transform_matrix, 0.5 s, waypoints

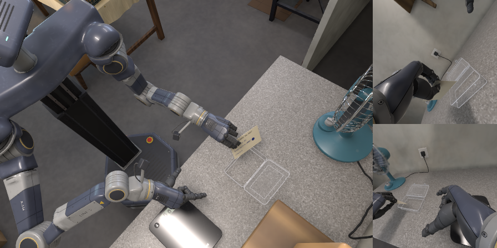R 537 77 150, 6 74 -67, 100 -7 1, 72, tips 15 -12 123, 15 105 123, 6 43 74, -10 41 66, -21 39 60. L 559 284 122, 63 32 -71, -78 19 -60, 0, tips 16 -39 123, 24 -50 125, 6 -51 124, -10 -42 56, -22 -42 51. Camera 732 8 982, -37 24 -90, 74 66 -13
right matrix: 0.040 0.998 0.057 0.537 0.673 -0.069 0.737 0.077 0.739 0.009 -0.674 0.150; gripper: 0.072; thumb: 0.015 -0.012 0.123; index: 0.015 0.105 0.123; middle: 0.006 0.043 0.074; ring: -0.010 0.041 0.066; little: -0.021 0.039 0.060
left matrix: 0.054 -0.778 0.625 0.559 -0.926 0.195 0.322 0.284 -0.372 -0.597 -0.711 0.122; gripper: 0.000; thumb: 0.016 -0.039 0.123; index: 0.024 -0.050 0.125; middle: 0.006 -0.051 0.124; ring: -0.010 -0.042 0.056; little: -0.022 -0.042 0.051

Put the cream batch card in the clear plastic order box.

right matrix: 0.040 0.998 0.057 0.538 0.673 -0.069 0.736 0.077 0.739 0.009 -0.674 0.150; index: 0.015 0.106 0.124; middle: 0.006 0.044 0.073
left matrix: 0.313 -0.808 0.498 0.605 -0.813 0.043 0.581 0.235 -0.491 -0.587 -0.644 0.123; thumb: 0.016 -0.046 0.120; index: 0.022 -0.045 0.123; middle: 0.006 -0.046 0.122; ring: -0.010 -0.043 0.056; little: -0.021 -0.041 0.051
